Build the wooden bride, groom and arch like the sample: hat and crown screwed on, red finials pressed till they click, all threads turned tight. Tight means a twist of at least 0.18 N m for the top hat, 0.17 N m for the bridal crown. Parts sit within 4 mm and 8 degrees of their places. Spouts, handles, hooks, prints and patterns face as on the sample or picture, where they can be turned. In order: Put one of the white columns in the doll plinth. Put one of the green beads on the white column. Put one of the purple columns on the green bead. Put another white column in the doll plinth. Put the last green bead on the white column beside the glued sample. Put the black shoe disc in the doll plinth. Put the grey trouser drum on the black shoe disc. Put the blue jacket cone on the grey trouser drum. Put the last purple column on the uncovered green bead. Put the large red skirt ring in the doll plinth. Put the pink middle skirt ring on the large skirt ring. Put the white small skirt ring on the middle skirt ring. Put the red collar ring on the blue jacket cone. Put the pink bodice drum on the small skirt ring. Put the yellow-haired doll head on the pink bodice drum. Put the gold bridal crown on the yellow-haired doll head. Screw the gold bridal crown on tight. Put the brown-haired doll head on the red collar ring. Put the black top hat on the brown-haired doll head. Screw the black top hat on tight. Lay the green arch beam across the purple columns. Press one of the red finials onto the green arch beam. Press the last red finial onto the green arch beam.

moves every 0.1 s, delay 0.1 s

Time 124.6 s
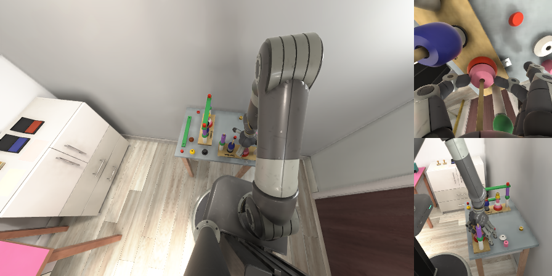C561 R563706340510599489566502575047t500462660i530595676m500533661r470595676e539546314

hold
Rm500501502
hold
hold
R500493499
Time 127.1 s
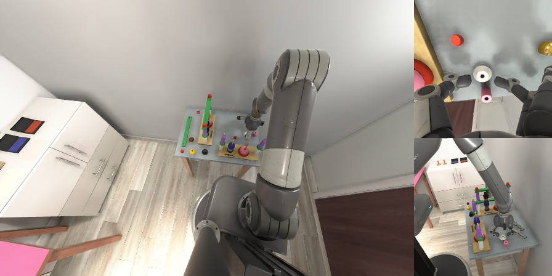C561 R573711375499600500530500595045t500465658i530625657m500533660r470625657e558558326

hold
hold
R500506500
R500512500t500502500m500496500
R500513500t500503500m500495500
R500510500t500505500
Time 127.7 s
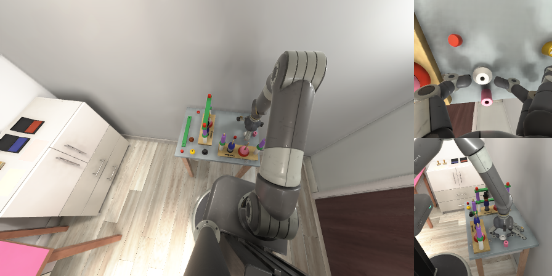C561 R573714375500600500530500595043t500465658i530625657m500532660r470625657e559559327

R500505500t500506500m500495500
R500501500500500499500t500505500m500495500
R500500500t500500499m500499500
R500501500500500500500t500501498i500496504m500495498r500496503
Rt500502498i500493506m500494497r500493506
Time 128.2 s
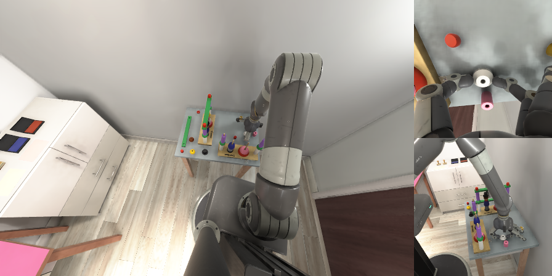C561 R573716375500600500530500595036t500469658i530625657m500528660r470625657e558561328

R501499500i500493506m500495498r500493506
R500494500t500504499i500492506m500494498r500492506
R500487499i500492506r500492506
R499475497500499500500i500492506r500492506
R498464493500497500500i500492505r500492505
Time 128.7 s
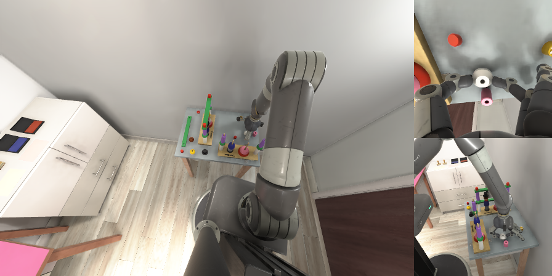C561 R573712375500600500530500595036t500468658i530614666m500528660r470614666e558559327

R496455488500495500500i500492505r500492505
R494452483499493500500i500492505r500492505
R493452478499490500500i500492505r500492505
R492455472499488500500i500493504r500492504
R490460466499486500500
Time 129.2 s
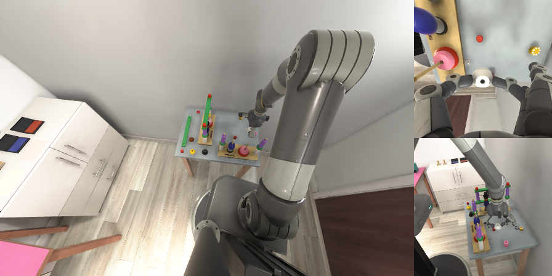C561 R571687366500600501517499599036t500468658i530602673m500528660r470602673e555541309

R488465462499484500500
R487469460499483500500i500498501r500496502
R488475460499483500500
R490493467499486500500
R493512475498489500500
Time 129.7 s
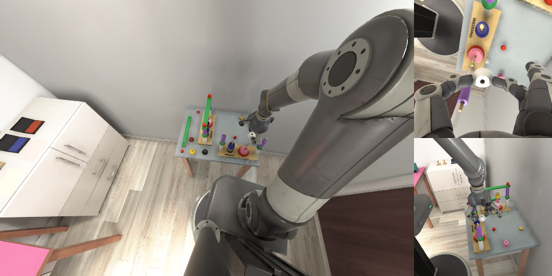C561 R564670345500600502486498599036t500468658i530598675m500528660r470595676e553526283

R496519487
R498515496
R500507499
R500502500
R500500500
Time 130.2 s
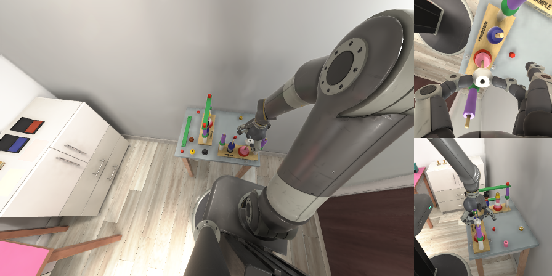C561 R563677340500600500479500598036t500468658i530598675m500528660r470594677e553527284

hold
R500500500500499500500
hold
hold
R500502500500500502500
R500504500
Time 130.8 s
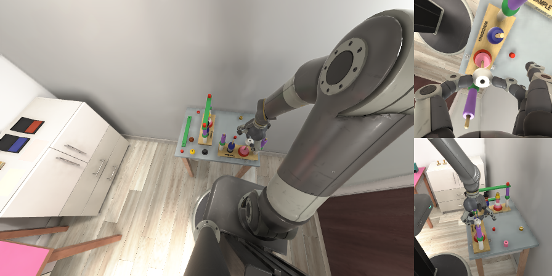C561 R563677340500600500478500598036t500468658i530598675m500528660r470594677e553527284

R500506500500500502500
R500509500500500501500
R500513500
R500519500
R500527500
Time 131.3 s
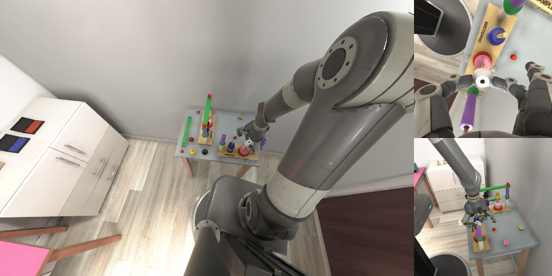C561 R563683340498600500478500598036t500468658i530598675m500528660r470594677e555529289

R500534500
R500534500
R500530500t500503499m500495499
R500521499t500501500m500498500
R500513499t500499500m500501500
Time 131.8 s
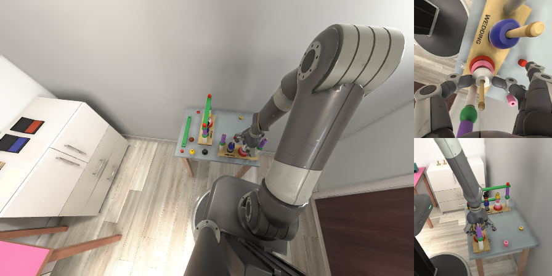C561 R563700340498600499479500598036t500468658i530598675m500528660r470594677e558538304

R500506500t500498500m500503500
Rt500497500m500504500
Rt500497500m500503500
Rt500498500i500509495m500502500r500510495
R500498500t500507500i500527481m500496500r500530480
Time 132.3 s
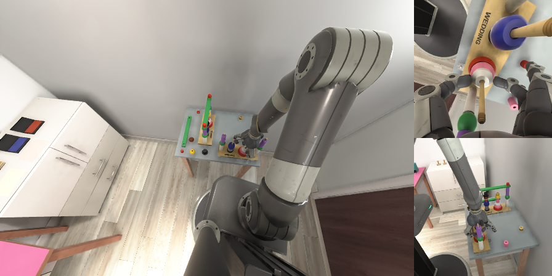C561 R563702340498600500479500598042t500466658i530598675m500531660r470594677e559540307

R500492500m500495500r500529481
R500483500i500518486
R500469500t500500499m500499500
R500457499t500501499i500499501m500497499r500499501
R500450500t500501500i500501500m500498500r500500499
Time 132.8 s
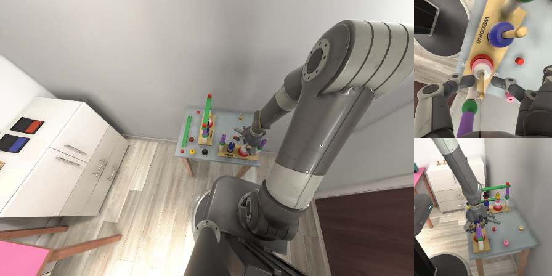C561 R563692340498600500478499598031t500472658i530624657m500527660r470625657e557535300

R497449503500498500500t500499500i500500501r500499500
R487455515500493499500t500502499i500495504m500495498r500498502
R477465526500488498500t500501500i500500499m500499500r500503497
R470475534500484497500t500503499i500498502m500497499r500503497
R466481537500482497500t500501500i500504497m500502501r500505496
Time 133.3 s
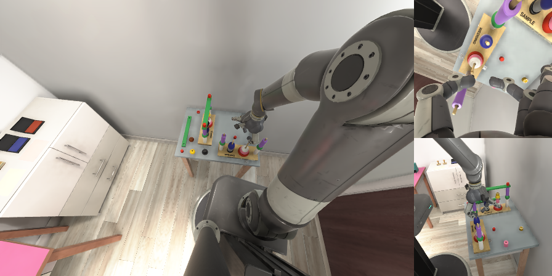C561 R556668348500600501466499594027t500473657i530621659m500523659r470620661e552525281

R465483538500482498500m500502501r500503497
R465484538501482498500t500500501
R465484538502481498500r500505496e487507515
R466485537503482498500
R466490537503482498500r500505496
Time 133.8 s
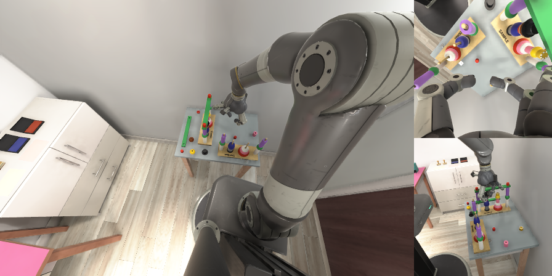C561 R536659368504600503435500576027t500473658i530625657m500524660r470620661e546528288

R466495537502482498500r500504496
R466499537502482498500
R466500537503481499500
R466500537504481499500r500501499
R467500537504482499500
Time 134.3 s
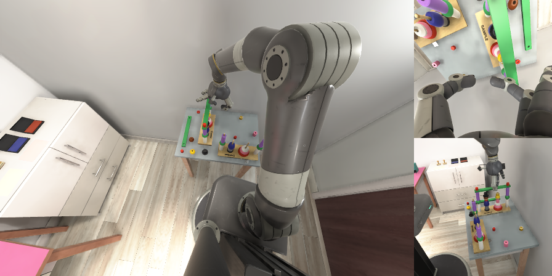C561 R517657389505599509412501548028t500473658i530625657m500524660r470625657e540536301

R467501537504482499500
R466501537503482500500
R467501537503482500500
R467501537504482500500
R467504536504481500500
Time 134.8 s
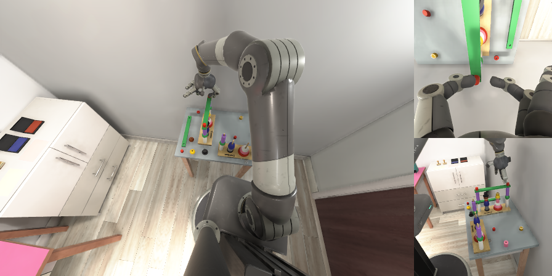C561 R498657410503599515401500515028t500473658i530625657m500524660r470625656e534548315

R469510535504482501500
R476526528503487501500
R485541518503492500500
R492549508502496500500
R498551501
